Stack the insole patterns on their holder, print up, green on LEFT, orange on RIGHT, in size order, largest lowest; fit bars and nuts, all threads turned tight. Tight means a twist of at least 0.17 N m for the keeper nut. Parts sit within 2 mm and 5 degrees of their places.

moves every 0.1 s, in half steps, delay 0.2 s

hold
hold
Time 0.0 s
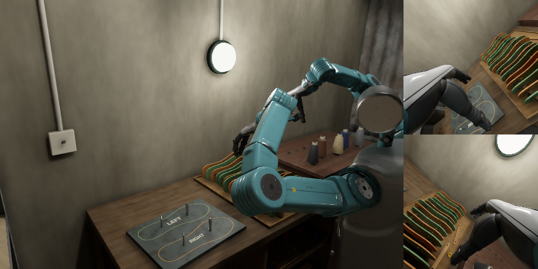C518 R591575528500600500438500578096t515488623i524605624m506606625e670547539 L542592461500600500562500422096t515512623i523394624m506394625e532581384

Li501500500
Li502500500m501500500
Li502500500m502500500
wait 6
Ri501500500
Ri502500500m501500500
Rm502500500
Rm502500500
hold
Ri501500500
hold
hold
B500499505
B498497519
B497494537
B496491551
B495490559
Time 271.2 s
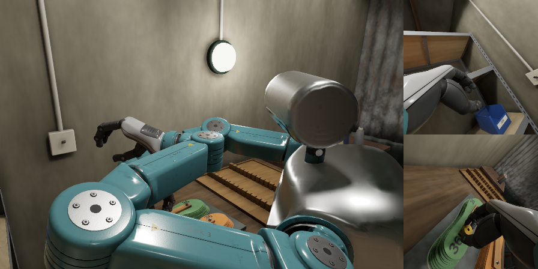C518 R467640455500600500570500572025t514526624i524567625m506565625e512574463 L451561394421555526558581504031t515476624i524430625m506430625e468559319

R501500501499390499500m500502501
R500500500500386500500i500501500e535458557
R500500500500386500500t501500500
R501500499500386500500e549466568
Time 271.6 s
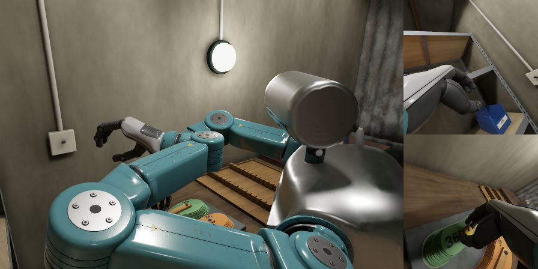C518 R467640455500600500512500599027t514525624i524567625m506568625e518567473 L451560394421555526558581504031t515476625i524430625m506430625e468559319

R501500499499384499500
R501500499499384499500e564484575
R500500500497386500500
R500500500499388501500e568500565
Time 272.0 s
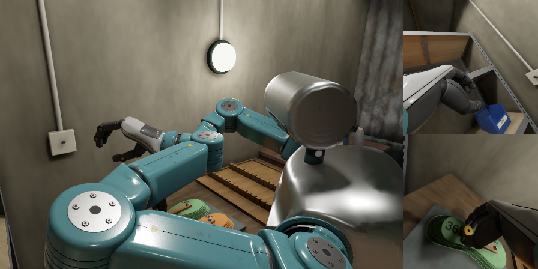C518 R467640455500600500433500574028t515525624i524568625m506568625e530561488 L451560394421555526558581504031t515476624i524430625m506430625e468559319

R500500503500398500500
R500500503499408499500e543490530
R499500501497420500500e525482511
R499500501497432500500
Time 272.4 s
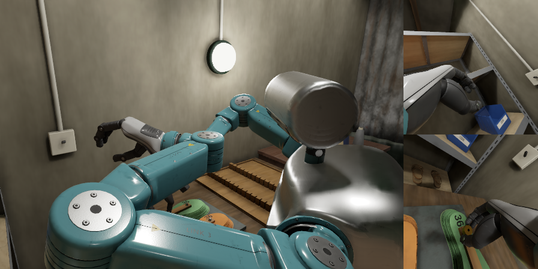C518 R467640455501600501400501504028t515525624i524568625m506568625e542561498 L451561394421555526558581504031t515476624i524430625m506430625e468559319

R496500502499442501500e506510508
R496498502499446501500e511548523
R499500501500444500500e510580531
R499502501500436500500e504602525
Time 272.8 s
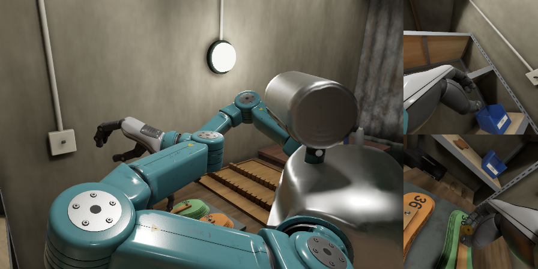C518 R467640455500600500410500457028t515525624i524568625m506568625e544563501 L451560394421555526558581504031t515476624i524430625m506430625e468559319

R500500500500428500500e492600509
R501502501500422500500e477586490
R500500500501408501500
R500500500501392501500t500503500i500497500m500497500
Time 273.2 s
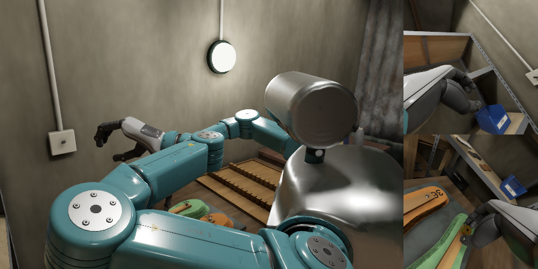C518 R467640455500600500440500420028t515525624i524568625m506568625e542583503 L451561394421555526558581504031t515476624i524430625m506430625e468559319

R499500499500384500500t500505500i500495500m500495500
R499500499500390500500i500495500m500495500
R500500497500426500500t500504500i500495500m500495500
R501498499503464500500t500499500i500499500m500495500
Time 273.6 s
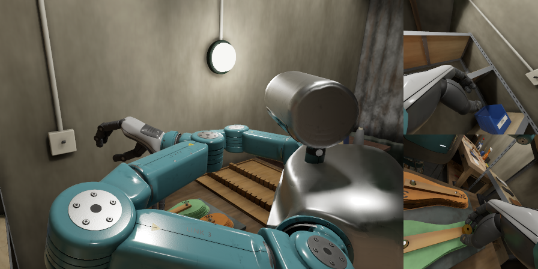C518 R467640455500600499514499401021t515528624i524565626m506565625e527589489 L451561394421555526558581504031t515476625i524430625m506430625e468559319

R499500501504492501500m500495500
R499500501504514501500t500507498i500497499m500498499e509492514
R499500501503556500500t501515496i499493498m500495497
R500500503503594500500t501516496i499492498m500495497e569492579
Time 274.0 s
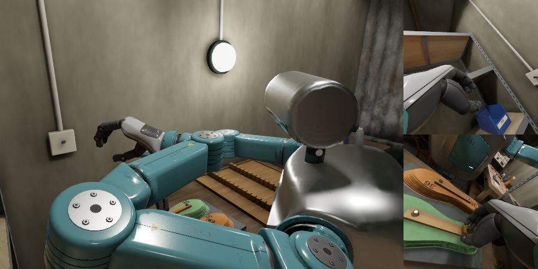C518 R467640454500600499536500407019t515527625i524563626m506561626e524588486 L451560394421555526558581504031t515476624i524430625m506430625e469559319

R500500503500612500500t502517495i498491497m500494497
R499498501499614501500t503518495i498489497m500493497e581478569
R500498500499602501500t504519494i498488496m500491496e564460549
R500498500499588501500t504522492i498487495
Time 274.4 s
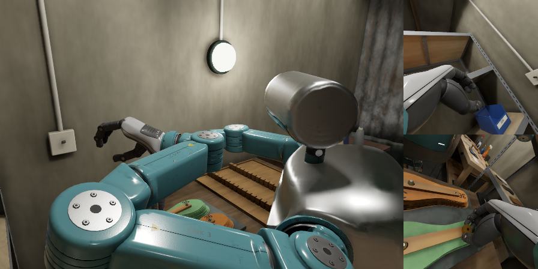C518 R467640455501600501470501404016t514531624i524563626m506560625e540586501 L451561394421555526558581504031t515476625i524430625m506430625e468559319

R500498500499580501500
R501498499499576501500t505522492m499491496
R500500497499572501500i497488496
R500500497500572500500e497494497
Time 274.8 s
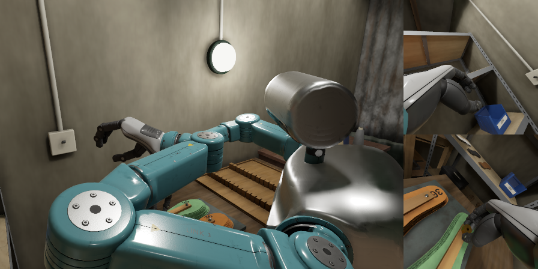C518 R467640455500600501419501442015t513531624i525562625m507560625e546577505 L451561394421555526558581504031t515476625i524430625m506430625e468559319

R500498497500580500500
R499498499499588501500
R497498497499596501500
R497498497500606500500e436502454
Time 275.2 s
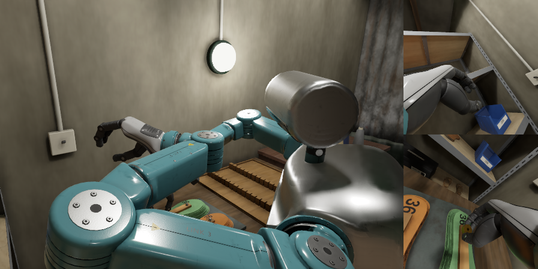C518 R467640455500600500400501494015t514531624i524562625m506560625e544577504 L451560395421555526558581504031t515476625i524430625m506430625e469559319

R497498497501612499500
R497498497503614500500t507522492e422504428
R497498497503616500500
R497498497501616499500e433502416
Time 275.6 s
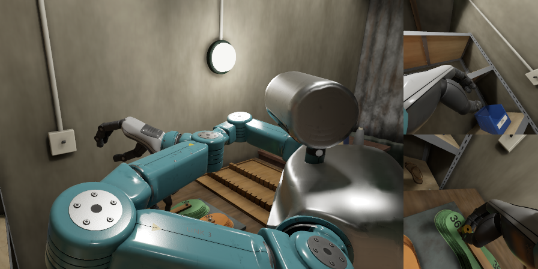C518 R467640455500600499424501565015t513531624i523562625m506559625e530578493 L451561394421555526558581504031t515476624i524430625m506430625e468559319

R497500497501616499500e441474410
R496498499503616500500e451474414
R496498499501616499500e458482415
R497498500501616499500e467488420
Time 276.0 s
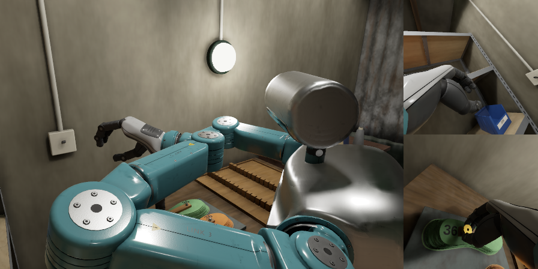C518 R467640455500600500499500600015t513531624i523562625m506560625e518575476 L451560394421555526558581504031t515476625i524430625m506430625e468559319

R497498500500596500500t505513496i499493498m500495498e475496438
R496498499500556500500t500501500i500499500m500499500
R497498500500522500500t500499500i500501500m500501500
R497498500t501498500i500501500
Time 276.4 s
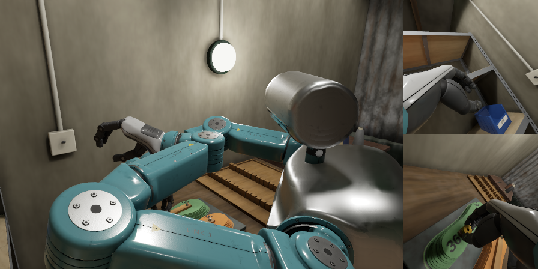C518 R467640455500600500566500575016t513531624i524562625m506560625e513575464 L451561394421555526558581504031t515476624i524430625m506430625e468559319

Rt501498500i500502500m500501499
Rt501498500i500503500m500501499
Rt501496500i500504500m500505499
R501500499500496500500t501498500m500506500
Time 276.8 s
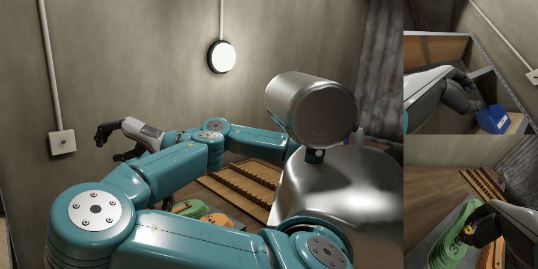C518 R467640455500600500570500572021t513528624i524564626m506563625e512575463 L451560394421555526558581504031t515476625i524430625m506430625e468559319

R501500499500458500500t501499500
R501502499500414500500t501500500i500501500m500502500
R500500500500390500500e527454548
R500500500500386500500m500499500
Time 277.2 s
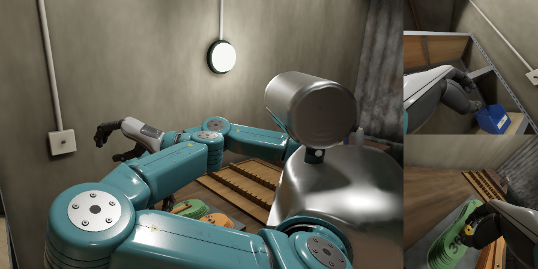C518 R467640455500600500553500585028t514525624i524568626m506569625e514572467 L451561394421555526558581504031t515476624i524430625m506430625e468559319

R500500500499386499500
R501500499499386499500e548466567
R501500501500384500500
R501500499500384500500
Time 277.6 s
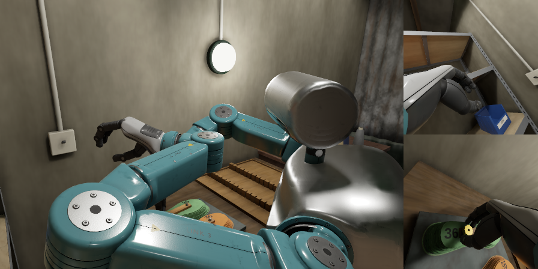C518 R466640455500600500472500596028t515525624i524568626m506568625e523563480 L451561394421555526558581504031t515476624i524430625m506430625e468559319

R500500500499386499500e568494574
R501500501499388499500
R500500500499396501500e560502553
R500500500499408501500e544490531
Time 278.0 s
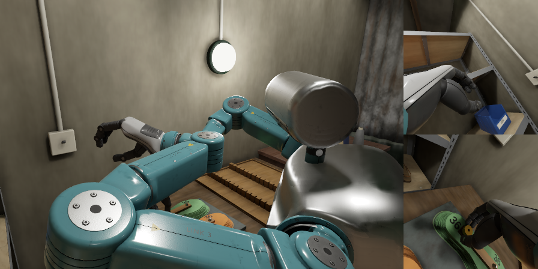C518 R467640455501600501409500542028t515525624i524568626m506568625e536561495 L451561394421555526558581504031t515476624i524430625m506430625e468559319

R499500501499418499500e526482513
R497500503499432499500
R496498504499442501500
R499498501499446501500e508538521
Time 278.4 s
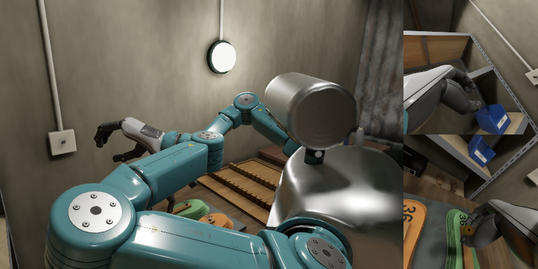C518 R467641454501600501403501477028t515525624i524568626m506568625e543559499 L451561394421555526558581504031t515476625i524430625m506430625e468559319

R497500500500446500500e509574529
R499502501500438500500e506596527
R501502501500430500500e497600513
R501500501500424500500e483590495
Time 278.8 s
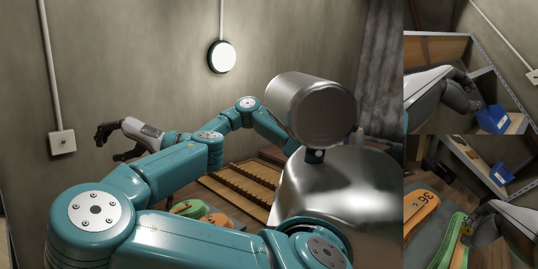C518 R467640455500600501420500441028t515525624i524568626m506568625e544572503 L451561394421555526558581504031t515476624i524430625m506430625e468559319

R500502500500412500500
R499502499500396500500t500501500i500498500m500499500
R499500499500386500500t500504500i500494500m500496500
R499498499500386500500m500496500
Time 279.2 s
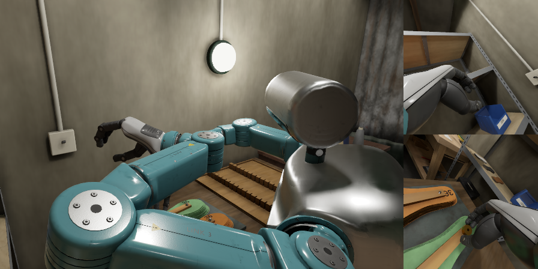C518 R467640455500600500468500405028t515525624i524568626m506568625e536587499 L451561394421555526558581504031t515476624i524430625m506430625e468559319

R500498497501416501500t500504500i500494500m500496500
R500498497501456501500t500504500i500499499m500496500
R500500500503488500500t500499500m500496500
R499500501503508500500i500501500m500496500
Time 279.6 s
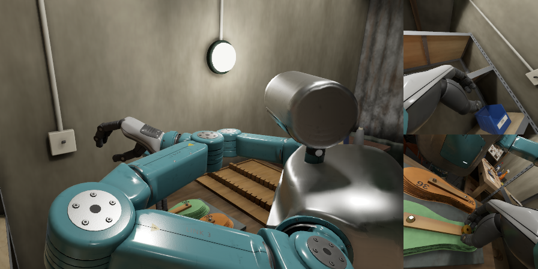C518 R467640454500600499535499406021t515527625i524562626m506564625e524589485 L451561394421555526558581504031t515476624i524430625m506430625e468559319

R497500500504546501500t500504499m500499500e534490543
R497500503504588501500t501514497i499495499m500497498
R500500503500610500500t502521494i499491497m500494496
R501498501500614500500t503523492i498488496m500491495e582478573
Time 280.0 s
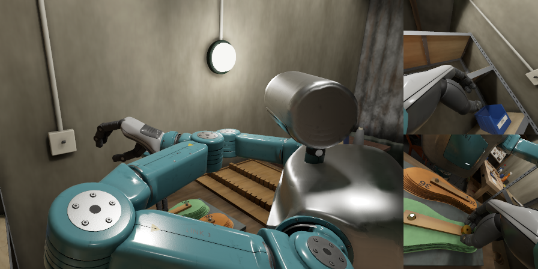C518 R466641454500600501516501401019t515528624i524563626m506560625e530588493 L451561394421555526558581504031t515476624i524430625m506430625e468559319

R501498499499604501500t505521493m499490496e566458553
R500498497499588501500t506521493
R501498499499580501500i498489496
R500498497499576501500t507522492
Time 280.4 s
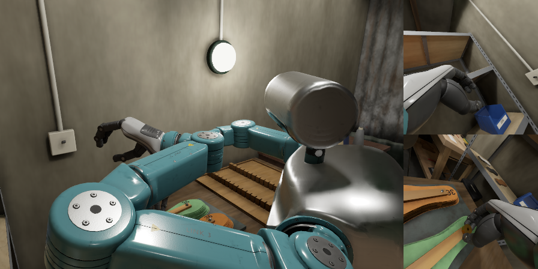C518 R467641455500600501442501419014t512531624i524562625m506560624e544581504 L451561394421555526558581504031t515476624i524430625m506430625e468559319

R501498496499572501500
R501498496499572501500e503488500
R501498496500578500500
R500498497500586500500
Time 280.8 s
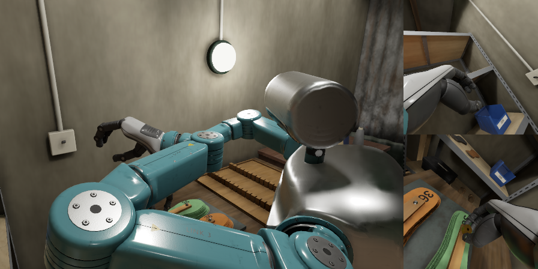C518 R467641455501600500408501461014t512531624i524562625m505560624e547576505 L451561395421555526558581504031t515476624i524430625m506430625e469559319

R498498496501592501500
R498498496501602501500
R498498496501612501500e429502445
R498498496501616501500
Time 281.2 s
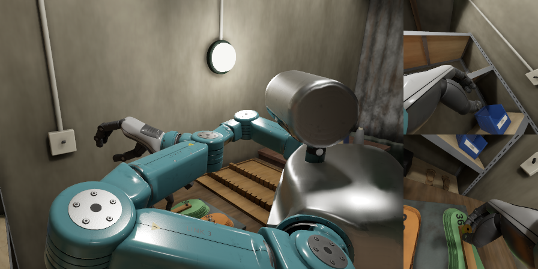C518 R467641455501600500403501523014t512531624i524562625m505560624e539577500 L451561395421555526558581504031t515476624i524430625m506430625e469558319

R496498496501616501500t508522492e424506422
R497498497501616501500e431504418
R497498497503614500500e440480414
R497498497503616500500e447476413
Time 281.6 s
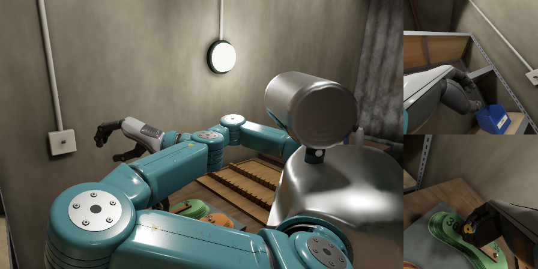C518 R467641455500600499453501588014t512531624i524561625m505560624e524578486 L451560394421555526558581504031t515476624i524430625m506430625e469559319

R497498497503616500500e455484415
R496498499503616500500t510522492i498489496e465488419
R496496499503606500500t508515495i498492497m500493497e473494428
R496496502501570501500t504504499i498497499m500499499
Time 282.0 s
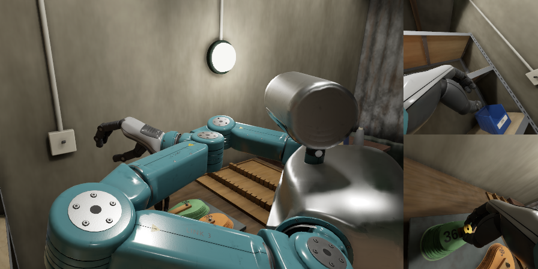C518 R468641455501600499534501594013t511532623i525562625m505559624e515575469 L451560394421555526558581504031t515476624i524430625m506430625e468559319

R500496500501532501500t504498501i499500500m501500500
Rt501498500i499502500m500500499
R499498499t500498500i499502500m500501500
Rt500498500i499502500m500502500
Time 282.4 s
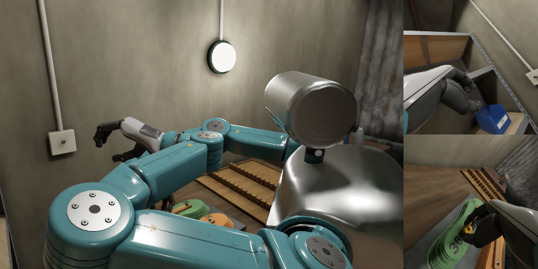C518 R467640455500600500570500571017t511530624i525563625m506562625e512575463 L451560394421555526558581504031t515476625i524430625m506430625e468559319

Rt501496500i499504500m500505500
R500500500500498500500t502497500i500505500m501506500
R499500501500466500500t503498500m501504500
R500500503500420500500i500501500e518462534
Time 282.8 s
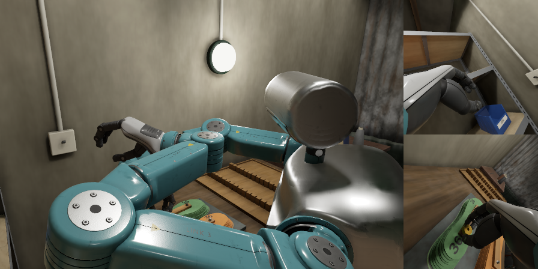C518 R467640455500600500570500572024t512527624i524567625m505566625e512575463 L451561394421555526558581504031t515476625i524430625m506430625e468559319

R500498503500390500500
R501498501500382500500e535452557
R500500500500384500500
R500500500500384500500e546466565
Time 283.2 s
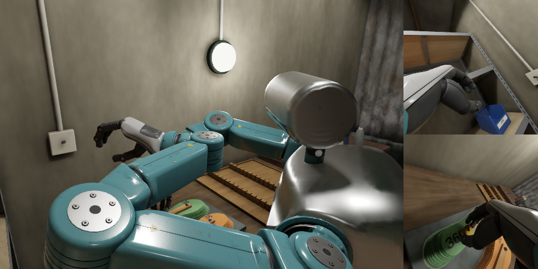C518 R467640455500600500517500599028t514526624i524569625m506569625e518567472 L451561394421555526558581504031t515476624i524430625m506430625e468559319

R501500499499384499500
R503500500499382499500e564484578
R500500500497382500500
R500500500499384501500e572500572
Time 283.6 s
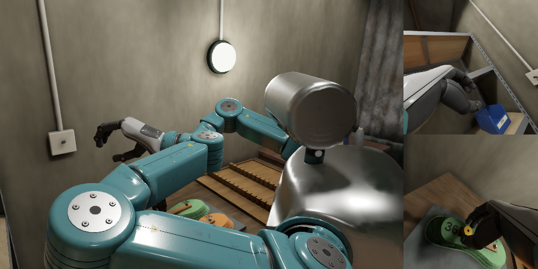C518 R467640455500600500436500577028t515526624i524569625m506569625e529561487 L451561394421555526558581504031t515476625i524430625m506430625e468559319

R500500503499396501500
R499500501500410500500e541490529
R499502501499420499500e523482510
R499500501499430499500
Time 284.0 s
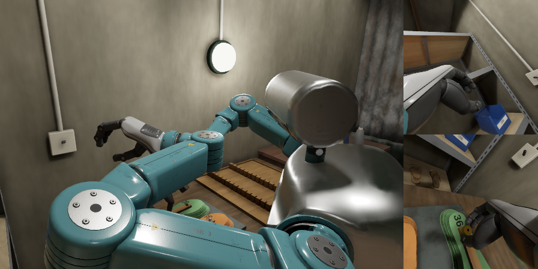C518 R467640455500600501400500506028t515526624i524569625m506569625e541561498 L451560394421555526558581504031t515476624i524430625m506430625e468559319

R497496503499440501500
R497498503499446501500e509542524
R497500500500448500500e510574531
R499502501500442500500t501503500i500496500m500496500e504590525
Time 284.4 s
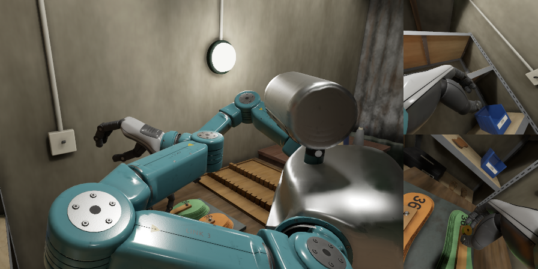C518 R467640455500600501409500458028t515526624i524569625m506569625e544562500 L451560394421555526558581504031t515476625i524430625m506430625e468559319

R500500500500430500500e497598513
R501500501500422500500i500496500m500496500e481596497
R501502501499430501500t500498500i500496500m500496500
R500502500499456501500i500496500m500496500
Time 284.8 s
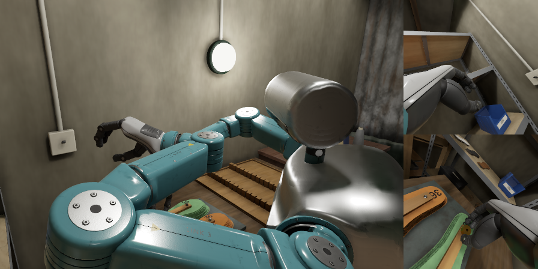C518 R467640455500600500437500422023t515527624i524565625m506565625e543582503 L451560394421555526558581504031t515476624i524430625m506430625e468559319

R499498499500482500500i500495500m500495500
R500498500503502500500t500502500i499499500m500499500
R500500500501514501500t501511498i499496498m500496498
R501500501500524500500t502520495i498492497m499492496
